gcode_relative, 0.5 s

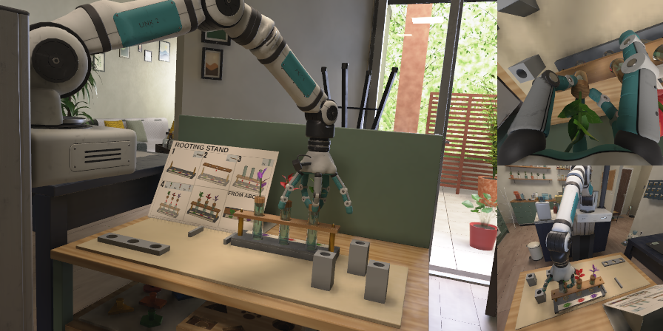R 683 -248 1017, -1 -1 -100, 90 44 -1, 28, tips 0 -21 146, 89 -29 145, 13 18 146, -13 18 147, -89 -29 145. Base. Camera -370 -660 1282, 85 51 -15, 52 -85 6

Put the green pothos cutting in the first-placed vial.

G91 G1 X0.0 Y0.0 Z0.0 A0.0 B0.0 C0.0 S48.8
M100 (thumb) 0.0 -12.8 0.5
M100 (index) 13.0 -4.1 -8.1
M100 (middle) 7.5 9.1 0.3
M100 (ring) -6.5 9.1 0.3
M100 (little) -13.4 -4.0 -8.2
